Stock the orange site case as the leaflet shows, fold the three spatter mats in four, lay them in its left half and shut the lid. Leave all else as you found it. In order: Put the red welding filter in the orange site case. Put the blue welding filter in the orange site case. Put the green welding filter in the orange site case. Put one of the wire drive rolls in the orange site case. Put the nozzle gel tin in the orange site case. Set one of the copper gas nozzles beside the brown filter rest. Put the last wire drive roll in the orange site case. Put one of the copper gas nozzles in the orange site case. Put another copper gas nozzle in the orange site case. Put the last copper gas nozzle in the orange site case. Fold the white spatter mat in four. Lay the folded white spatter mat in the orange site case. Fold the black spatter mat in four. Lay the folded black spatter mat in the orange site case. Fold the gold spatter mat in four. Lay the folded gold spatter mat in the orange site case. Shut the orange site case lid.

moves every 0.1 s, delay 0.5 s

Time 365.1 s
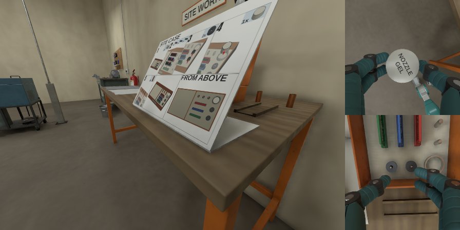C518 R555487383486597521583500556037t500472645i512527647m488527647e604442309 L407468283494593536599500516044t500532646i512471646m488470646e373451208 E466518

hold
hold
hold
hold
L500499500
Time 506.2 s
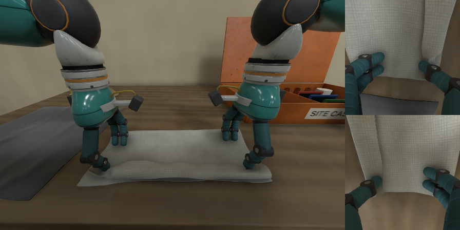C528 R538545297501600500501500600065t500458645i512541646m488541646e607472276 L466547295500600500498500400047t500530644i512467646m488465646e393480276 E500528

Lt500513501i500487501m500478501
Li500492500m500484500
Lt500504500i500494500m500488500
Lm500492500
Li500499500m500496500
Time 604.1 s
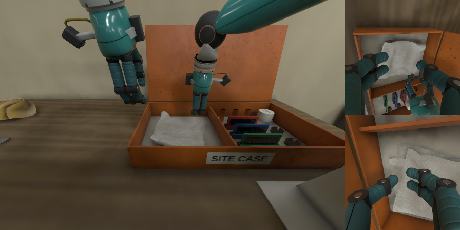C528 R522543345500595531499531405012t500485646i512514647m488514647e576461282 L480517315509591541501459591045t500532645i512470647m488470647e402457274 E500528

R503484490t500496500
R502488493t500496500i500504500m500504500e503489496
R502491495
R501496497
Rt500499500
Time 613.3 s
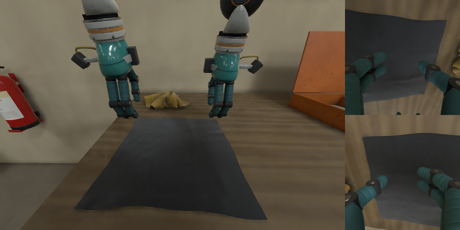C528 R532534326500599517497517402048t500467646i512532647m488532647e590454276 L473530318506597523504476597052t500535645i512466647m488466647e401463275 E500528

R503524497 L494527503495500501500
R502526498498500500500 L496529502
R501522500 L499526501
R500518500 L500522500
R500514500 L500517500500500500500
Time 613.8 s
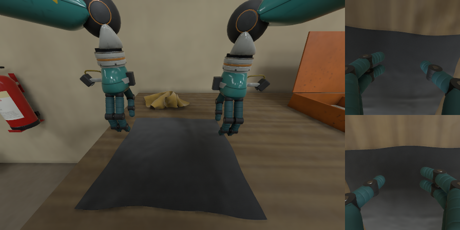C528 R538546320500600503495503400057t500462646i512537647m488537647e592460276 L466543322501600505505495600057t500538645i512463647m488464647e405470276 E500528

R499511500 L499512500
L500506500
R500502500
hold
L500500500
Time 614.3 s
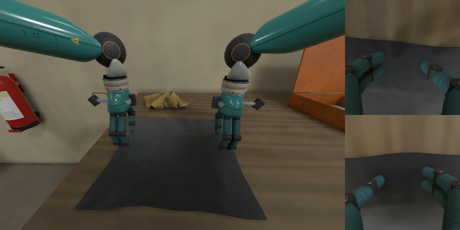C528 R539558319500600500495500400058t500462646i512538647m488537647e591468277 L465557322500600500505500600058t500538645i512463647m488463647e408478277 E500528

hold
R500501500 L500502500
R500503500 L500504500
R500505500 L500505500
R500505500 L500504500
R500506500 L500505500i500499500
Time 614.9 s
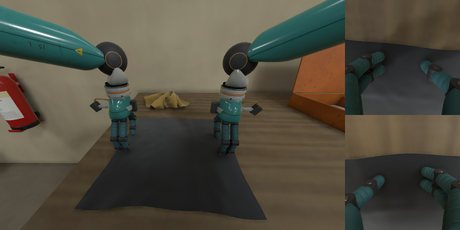C528 R538561319500600500495500400058t500462646i512538647m488537647e590469277 L464560322500600500505500600058t500538645i512463647m488463647e408480277 E500528

R500505500t500499500 L500505500
Ri500499500 Lm500499500
Rt500504500i500496500m500496500 Lt500496500i500504500m500504500
R500504500t500505500i500495500m500495500 Lt500495500i500505500m500505500
hold
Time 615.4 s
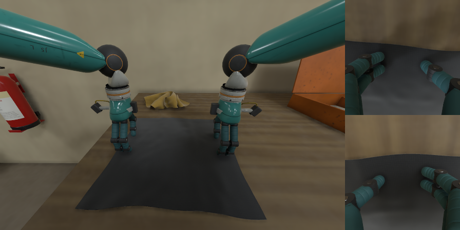C528 R539562320500600500494500400058t500462646i512538646m488537647e590470277 L464561323500600500505500600058t500538645i512463647m488463647e409481277 E500528

R500503500i500495500m500496500 L500503501t500495499i500504500m500504500
Rt500510498i500493499m500493499 Lt500484497i500512499m500512498
R501503500t500520495i500485497m500485497 L499502501t500475493i500520496m500520496
Rt500527491i500480495m500479495 L499502501t500476492i500521495m500520495
Rt500523492i500481496m500480495 L499502501t500481494i500519496m500518496
R500501500t500514496i500486498m500486497 Lt500493499i500510499m500509499
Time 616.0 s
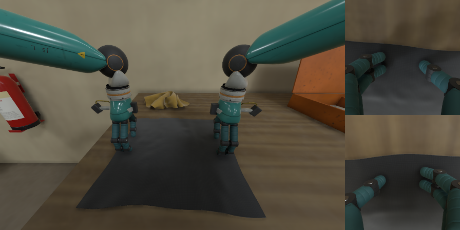C528 R538562320500600500494500400054t500464645i512535646m488535646e590470278 L465562323500600499506501600053t500535645i512465646m488466646e409481277 E500528

R500501500t500504501i500493500m500494500 L500501500t500501504i500502502m500502502
R500503500t500497504i500500502m500500502 L500504500t500505505i500499503
R500505500t500495505i500502503m500501503 L500506500t500505504i500498502m500498502
R500506500t500495504i500503503m500503503 Lt500505503i500498502m500498502
R500506500500500500500t500495504 Lt500504502i500497502
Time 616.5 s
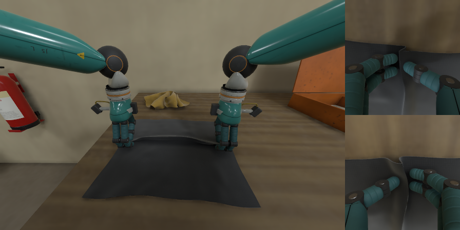C528 R539562319500600500495500400008t500490638i512516642m488515642e590470277 L464562322500600500505500600004t500508638i512487642m488487642e409481277 E500528

Lt500504502i500497503m500497502
Rt500494502i500505502m500504502 Lt500505502i500495503m500495502
R500506499t500491503i500507503m500507503 Lt500508503i500493503m500493503
R500505499t500489503i500508503m500508503 L500505500t500510503i500491503m500491503
R500504500t500489503i500509503m500509503 Lt500510503i500490503m500490503
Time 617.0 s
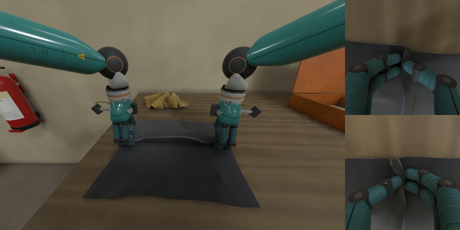C528 R539563320500600500494500400003t500490642i512511643m488511643e590471277 L464562323500600500505500600004t500510642i512489643m488489644e409481277 E500528

Rt500489503i500510503m500510503 L499504500t500510503i500489504m500489503
R500504499t500490503i500510503m500510503 L499504499t500510503i500489504m500489503
Rt500491503i500509503m500510503 L499504499t500509503i500490504m500490503
R501504499t500498502i500501502m500501502 Lt500500502i500498503m500499502
Rt500502501i500498501m500497501 L499504499t500496500i500502501m500503501
R501504500t500504501i500496501 Lt500494499i500503500m500505500
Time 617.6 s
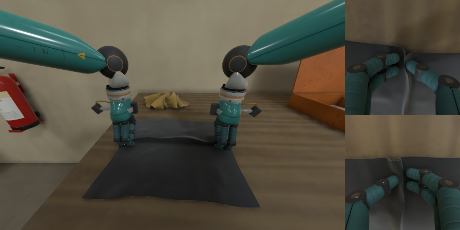C528 R538562320500600500494500400012t500485643i512514644m488514645e590471277 L465562323500600500505500600011t500515643i512487644m488487644e409481277 E500528

Rt500505500i500496500m500496500 Lt500493498i500503499m500504499
R501504500t500501500i500499500m500499500 L499504501t500485494i500510496m500511496
Rt500510496i500492497m500491497 Lt500478489i500517493m500516493
Rt500519491i500486494m500485494 Lt500479489i500517493m500517493
Rt500524488i500481492m500480492 L500502500t500484492i500514495m500513495
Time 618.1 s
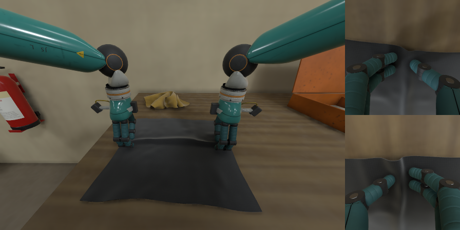C528 R538561320500600501494501400021t500480646i512518646m488517647e590470277 L465561323500600500505500600020t500520646i512484646m488482647e409480277 E500528

R500502500t500518491 L500503499
R500503499i500487495m500486494 L500504499t500484492
R500504499 Lt500483491i500515494m500513494
R500505500t500517491 L500505499
Ri500486494m500485493 L500506499m500514494
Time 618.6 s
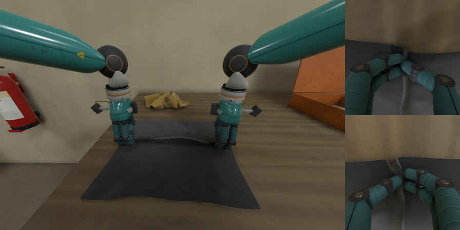C528 R539562319500600500495500400001t500490642i512510644m488509644e590470277 L464562323500600500505500600000t500507641i512492643m488492643e409481277 E500528

R500506499
hold
R500505499
hold
L500505500
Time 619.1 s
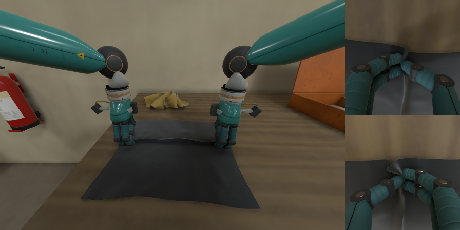C528 R539562320500600501494501400000t500492642i512507644m488507644e590471277 L464562323500600500505500600000t500507642i512492644m488492644e409481277 E500528

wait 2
R500500500 L500500500
R500494500 L500494500
R500485500 L500486500
R500477501 L500478500t500482490i500515493
R500477502501500500500t500517491 L500477501501500500500
R500479504 L500479504i500515493
R500480507501499500500m500484493 L499480506501500500500m500514493
R500480508502499500500 L499479507502499500500
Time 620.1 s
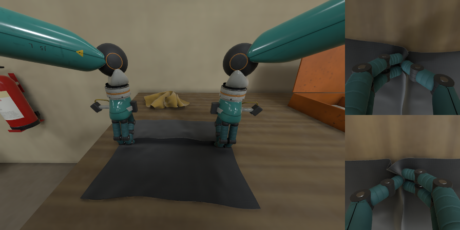C528 R539561319500600500494500400000t500492642i512507644m488508644e590470277 L464561322500600500505500600000t500507642i512492644m488492644e409480277 E500528

R500479509 L500479507502499500500
R500479509502499500500i500486493e498487500 L500479507502499500500
R500480510502499500500 L499480507502499500500
R500480509502499500500t500517490 L499480507502500500500
R500480510502499500500 L500480508502500500500
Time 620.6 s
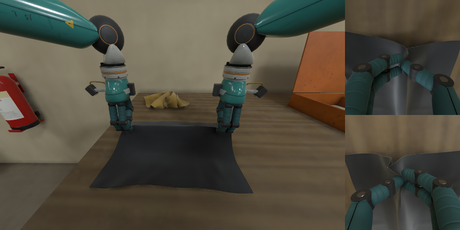C528 R539548322500600503495503400000t500493642i512506644m488508645e592464276 L464548325500600502505497600000t500506642i512492644m488492644e407474277 E500528

R500481511503500500500 L500481509502499500500
R500483513503500499500 L500482511503499500500
R499483515503499499500 L499483513503499500500
R499485516503499500500 L499485515503500500500
R500486517503500500500 L500486516503500500500
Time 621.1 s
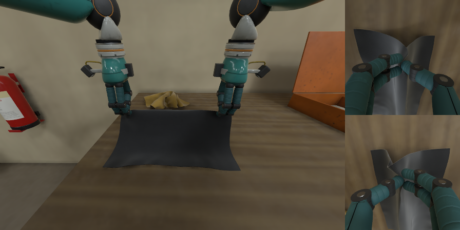C528 R538537326500600506497506400000t500493642i512506644m488508645e592457276 L464537328500600506504494600000t500506642i512492644m488492644e406468277 E500528

R500486517503500500500 L500486517503499500500
R499485517504500500500 L500485517503499500500
R499485518504499500500e492493502 L500485517504500500500
R500486518504499500500m500484492e492493502 L500486516504500500500
R500487516503500500500 L500488515503500500500
